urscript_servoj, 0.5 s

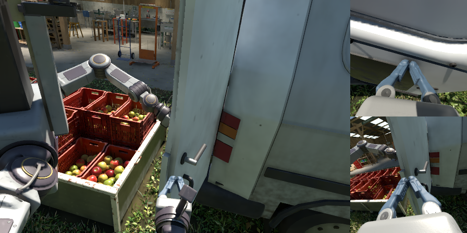R joints 49 109 107 118 -26 -48 91, 346 -302 1185, 51 86 0, 86 -51 0, 0. L joints 113 22 58 94 7 9 -63, 530 -27 1131, 60 -68 -42, -75 -66 0, 0. Torso joints 551. Base. Camera 163 -596 1562, 43 76 -49, 89 -45 8
servoj([0.8604, 1.9039, 1.8743, 2.0643, -0.4516, -0.8354, 1.5946]) # right
rq_move(255) # right
servoj([1.9759, 0.3907, 1.0179, 1.6351, 0.1279, 0.1623, -1.0942]) # left
rq_move(255) # left
set_torso([0.551])
set_base([0.000, 0.000, 0.0000])

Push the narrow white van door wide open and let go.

servoj([0.8618, 1.9041, 1.8733, 2.0643, -0.4533, -0.8364, 1.5966]) # right
rq_move(252) # right
servoj([1.9045, 0.1419, 1.0664, 1.3418, 0.2040, 0.1919, -0.9922]) # left
rq_move(254) # left
set_base([0.000, 0.000, 0.0002])
